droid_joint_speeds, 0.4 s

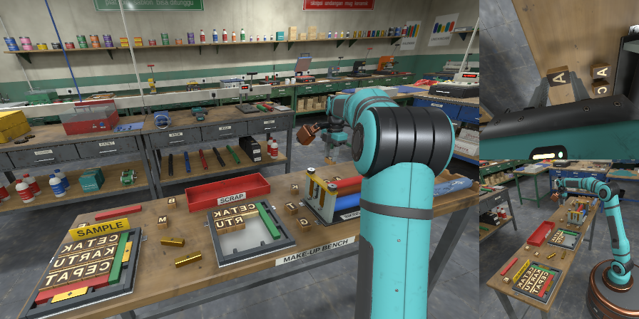R joints 39 21 79 0 80 -121, 687 -514 78, 0 1 -100, -99 15 0, 41. Camera 71 209 498, 82 -37 -43, -43 -90 -5

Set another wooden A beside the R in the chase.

[-0.27, -0.32, 0.37, 0.00, -0.05, 0.27, 0.70]
